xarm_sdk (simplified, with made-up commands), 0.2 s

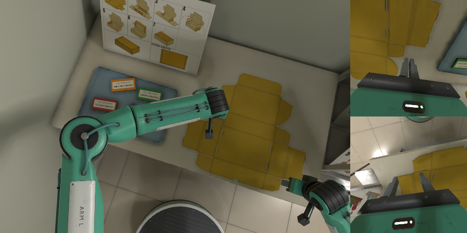R 523 -248 888, 8 0 -100, 1 100 0, 60. L 690 123 903, 12 0 -99, 0 100 0, 4. Base. Camera 443 180 1798, 21 6 -98, 30 -95 1
right.set_servo_cartesian([523.1, -247.8, 887.9, 179.8, 4.6, 179.7])
right.set_gripper_position(461)
left.set_servo_cartesian([690.4, 122.7, 902.9, -179.8, 7.1, -179.8])
left.set_gripper_position(31)
base.move(0.0, 0.0, 0.0)

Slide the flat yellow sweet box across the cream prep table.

right.set_servo_cartesian([523.4, -249.4, 854.7, 179.9, 0.4, 179.7])
right.set_gripper_position(231)
left.set_servo_cartesian([692.6, 121.6, 856.8, -179.7, 8.2, -179.8])
left.set_gripper_position(2)
base.move(-0.1, 0.1, 0.0)
